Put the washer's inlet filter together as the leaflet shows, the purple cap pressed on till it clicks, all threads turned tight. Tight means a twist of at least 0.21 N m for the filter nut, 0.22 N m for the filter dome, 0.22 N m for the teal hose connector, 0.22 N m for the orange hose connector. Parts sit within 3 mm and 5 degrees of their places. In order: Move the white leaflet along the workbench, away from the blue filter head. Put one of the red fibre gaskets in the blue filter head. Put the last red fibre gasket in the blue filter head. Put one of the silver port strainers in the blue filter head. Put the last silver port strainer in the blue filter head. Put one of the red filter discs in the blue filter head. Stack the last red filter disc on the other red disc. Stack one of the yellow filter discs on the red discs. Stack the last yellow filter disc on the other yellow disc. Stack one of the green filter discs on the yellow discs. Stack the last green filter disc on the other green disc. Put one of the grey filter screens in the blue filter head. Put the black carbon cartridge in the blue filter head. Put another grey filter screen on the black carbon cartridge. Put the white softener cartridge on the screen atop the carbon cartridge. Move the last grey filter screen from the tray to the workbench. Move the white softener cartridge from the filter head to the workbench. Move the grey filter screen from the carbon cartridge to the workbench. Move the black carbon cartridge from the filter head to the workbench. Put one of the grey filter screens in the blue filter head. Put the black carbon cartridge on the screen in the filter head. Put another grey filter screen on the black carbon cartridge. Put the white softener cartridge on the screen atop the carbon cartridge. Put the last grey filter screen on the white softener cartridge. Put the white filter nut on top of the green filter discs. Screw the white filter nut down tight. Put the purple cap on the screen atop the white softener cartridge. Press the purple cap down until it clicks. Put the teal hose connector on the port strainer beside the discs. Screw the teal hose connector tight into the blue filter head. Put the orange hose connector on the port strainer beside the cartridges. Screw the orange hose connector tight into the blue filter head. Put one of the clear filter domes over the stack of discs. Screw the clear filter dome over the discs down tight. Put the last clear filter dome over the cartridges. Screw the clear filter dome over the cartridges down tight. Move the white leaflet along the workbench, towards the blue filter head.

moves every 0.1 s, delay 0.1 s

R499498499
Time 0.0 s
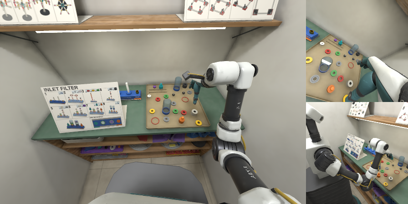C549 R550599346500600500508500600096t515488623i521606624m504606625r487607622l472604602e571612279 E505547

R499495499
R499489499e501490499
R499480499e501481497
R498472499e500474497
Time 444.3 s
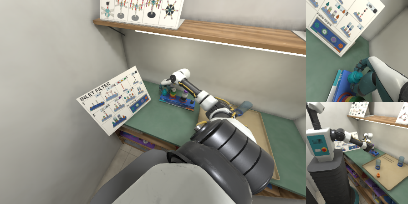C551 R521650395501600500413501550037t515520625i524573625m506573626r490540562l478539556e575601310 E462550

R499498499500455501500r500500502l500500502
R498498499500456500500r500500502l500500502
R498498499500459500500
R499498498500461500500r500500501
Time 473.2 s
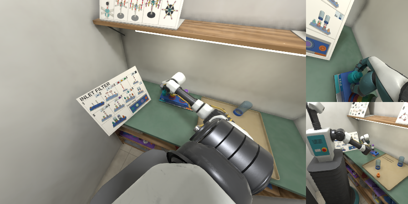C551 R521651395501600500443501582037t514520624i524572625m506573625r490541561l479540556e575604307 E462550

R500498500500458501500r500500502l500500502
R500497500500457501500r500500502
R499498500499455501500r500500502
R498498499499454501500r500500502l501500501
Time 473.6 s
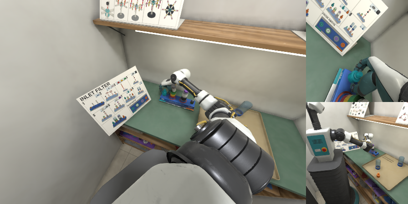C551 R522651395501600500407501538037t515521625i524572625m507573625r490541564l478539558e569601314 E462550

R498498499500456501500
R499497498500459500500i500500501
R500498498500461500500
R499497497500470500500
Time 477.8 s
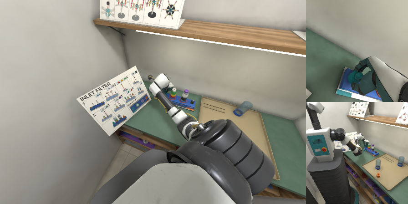C551 R522651395500600500552500585028t514525624i524567626m507567625r490543556l478541551e544623303 E462550

hold
Rt502508498i499496499m500498499
R500497499501498500500t500501500i500499500m500499500
R500497499501495501500t500498500i500502500m500502500
R501498499500490501500t500496500i500504500m500504500
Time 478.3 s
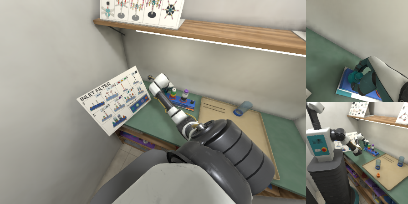C551 R522651395501600500550500586030t514523624i524568626m507568625r490543556l478541551e544623302 E462550

R501499499500472501500i500504500m500504500
R500499499500454500500
R500498498500443500500i500502500r500499502l500500501
R499497498500441501500t501500500m500501500r500498504l501499504
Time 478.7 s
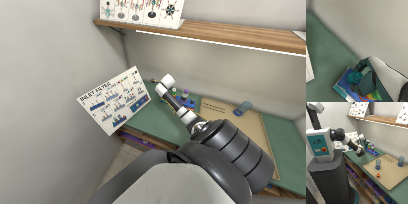C551 R522651395501600500511500599037t514520624i524572626m507572625r490543556l478541551e555620301 E462550

R499498498500445501500r500499503l500499503
R498497499500449502500r500499506l501498505
R498498499500453501500l500500503
R499498499500456501500r500499505l500500503
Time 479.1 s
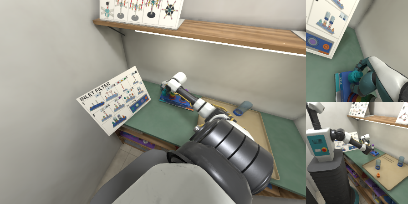C551 R521651395501600499443501582037t514520624i524573626m507572625r490541562l479540556e574607305 E462550

R499498499500458501500r500500502l500500502
R500497500500458501500r500500502
R499497500500456501500
R498498499500454501500l500500501
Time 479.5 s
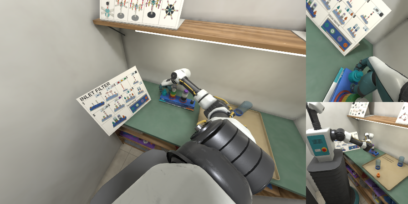C551 R522651395501600500405501530037t514521624i524573626m506573625r490540566l478540558e570601314 E462550

R498498499500455501500
R499498498500458501500
R499497498500461500500
R499497497500471499500l501499501
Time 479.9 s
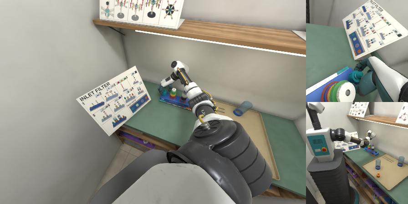C551 R522651395499600500404499473037t514521624i524573626m506573625r490540566l478540559e550598326 E462550

R498497497500486499500
hold
hold
R501498498
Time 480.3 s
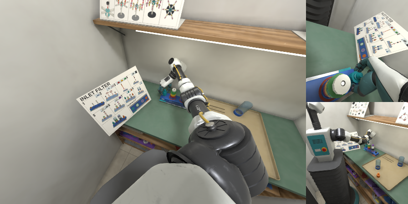C551 R521651395500600500408500461037t514521624i524573626m506573625r490540566l479539560e545595328 E462550

hold
R500498498500500500500t501505500i500494499m500496500
hold
Ri500495500m500496500
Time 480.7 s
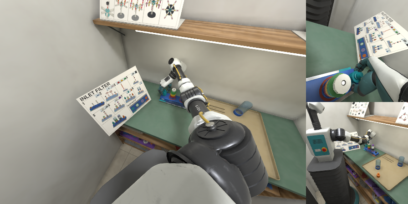C551 R521651395500600500408500461031t515524624i524570625m506570625r490540566l479539560e545595329 E462550

Rt500501500i500501500m500501500
Rt500505499i499498499m500498499l500500499
R500498498t501514497i499493498m500494498r500500497l500500498
Rt502520494i499489497m499489496l501500497
Rm499490497r500500497
R500498498500504500500t502519495i499489498m500490497r500500497l501501497
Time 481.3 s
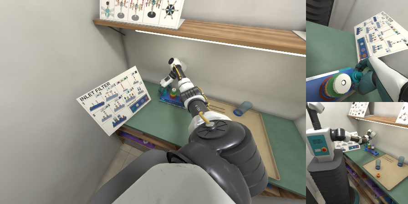C551 R521651395500600500408500461027t515527624i524569625m506569624r490540563l479539557e544595329 E462550

R500498498500517500500r500500497
R501498498501530500500r500500497l500500498
R501498498501539500500i498489497r500500497l500500498
R501498498500544500500
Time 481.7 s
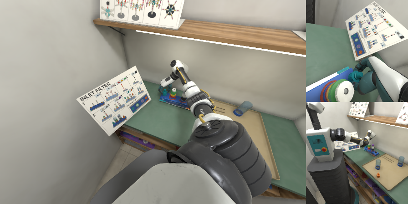C551 R522651395500600500400501493027t515527624i524569625m507569625r490540560l479539554e558600321 E462550

R500498498500547500500r500501497l500501498
R500498498500545500500
R500498498501542501500
R500498499501541501500r499501499l500501499
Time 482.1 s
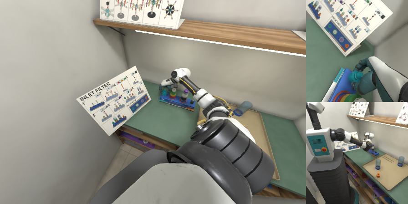C551 R521651395500600500414501551027t514527624i524569625m507569625r490541557l479540552e574601311 E462550

R499498499500542500500
R499498499500544500500
R499498499500547499500r500502499l500501499
R500498499501551499500
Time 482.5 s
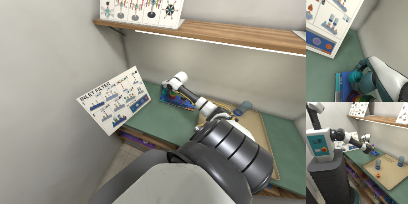C551 R521651395500600499450500586027t515527624i524569625m507569625r490542556l478541551e576605306 E462550

R500498500501553499500
R500498500501553499500
R500498500500553499500
R500498500500549499500t506519494
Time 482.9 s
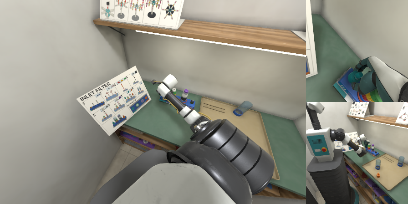C551 R522651395499600500527500596026t511527624i524568625m507568625r490543556l478542551e553621302 E462550

R500497500500532499500
R500498499500514499500t511520494
hold
Rt515521494i498492498
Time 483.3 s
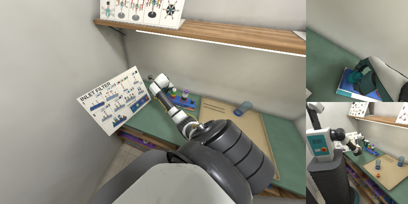C551 R522651395500600500552500585026t508526624i524567625m507568624r490543556l478542550e543623303 E462550

hold
hold
Rt515521494
hold
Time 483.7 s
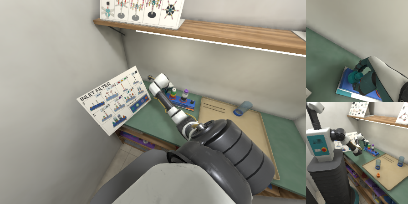C551 R522651395501600500552500586026t509526624i525567625m507568624r490543556l478542550e543623303 E462550

Rt517521493i497491497m498492497
hold
Rt508511498i499495499m500496499
Rt499500500i501500500m501500500
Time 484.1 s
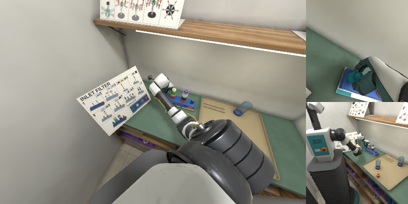C551 R522651395501600499551500586026t510526624i524567625m506567624r490543556l478542550e543623303 E462550

Rt499498500i501502500m501503500
Rt500496500i500504500m501505500
R500498499t502494500i499506500m500507500r500499502l500499502
Rt505494500m500504500r500496504l500499504
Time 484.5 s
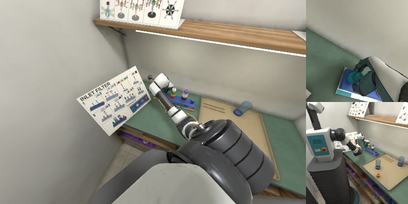C551 R522651395501600500552500585033t509523624i525570625m507571625r490543556l478542550e543623303 E462550

Rt505497500r500499505l501498508
Rr500499503l500499507
R500491498m500500501r500501504l500499505
R501475498r500501503l500500506
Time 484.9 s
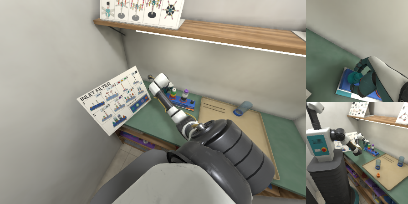C551 R522650395501600500553500585041t514518624i524574625m507574625r490541562l478540558e543622303 E462550

R502460492502500501500t501501500r500500503
R503455478506501501500l500500501
R504460461509502501500r500499501
R506467450510503501500r500499501l500500498
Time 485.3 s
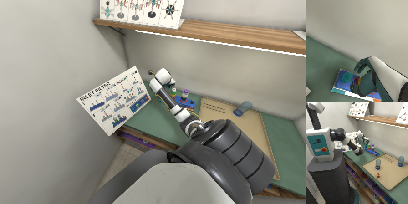C551 R523635388500600507554495584040t515519624i524574625m507574626r490541565l478539561e550621302 E462550

R507474447510503501500
R507480452510502500500
R504487465507502500500r500500501
R501493482504501500500
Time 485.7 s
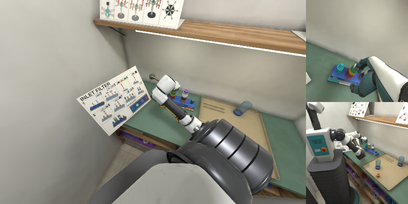C551 R525627372499598519556485581040t515519624i524574625m507574626r490540565l478539560e560623294 E462550

R499498495
hold
hold
hold
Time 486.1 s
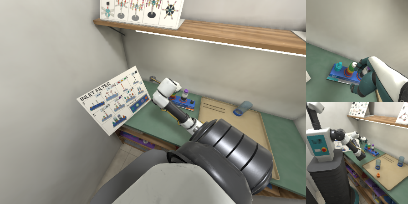C551 R526627369499598521557483581040t515519624i524574625m507574626r490540566l478539560e563623290 E462550

hold
R498499500
R497499500
hold
hold
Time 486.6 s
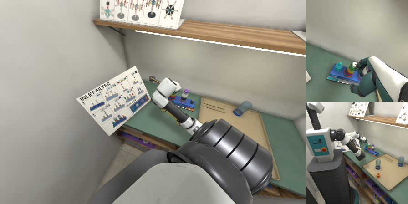C551 R526627370499598521557483581040t515519624i524574625m507574626r490540566l478539560e562624291 E462550

hold
B500500498
B500501491
B501501480
B502501469
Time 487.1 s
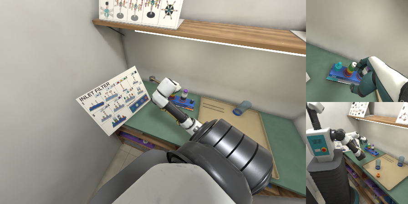C551 R525627370499598521557483581040t515519624i524574625m507574626r490540566l478539560e562624290 E462550

B502502458
R499499500 B502503450
B503503441
B503503434
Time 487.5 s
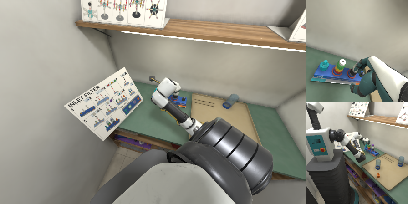C551 R526627370499598521557483581040t515519624i524574625m507574626r490540566l478539560e562624290 E462550

B503504429
B503504424
B504504421
B504504419
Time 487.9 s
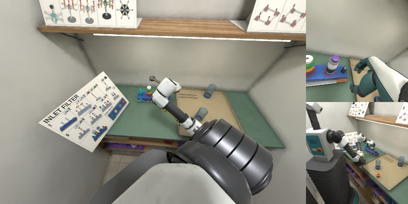C551 R526627370499598521557483581040t515519624i524574625m507574626r490540566l478539560e562623290 E462550

B504504419
B504504421
B503504426
B503504429
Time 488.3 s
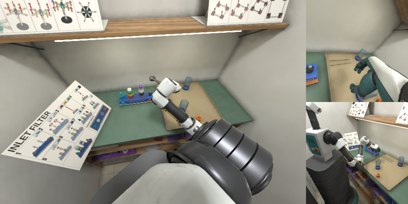C551 R526627370499598521557483581040t515519624i524574625m507574626r490540566l478539560e563623289 E462550

B503503436
B503503443
B502502452
B502502460
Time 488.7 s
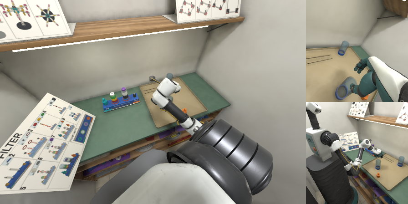C551 R526627370499598521557483581040t515519624i524574625m507574626r490540566l478539560e562623291 E462550

B501502471
B501501481
B500500491
hold
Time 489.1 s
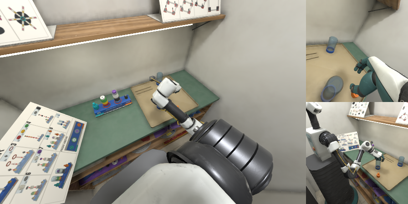C551 R526627370499598521557483581040t515519624i524574625m507574626r490540566l478539560e562623291 E462550

hold
hold
hold
R505506497497504500500t500497501i500503501m499503500
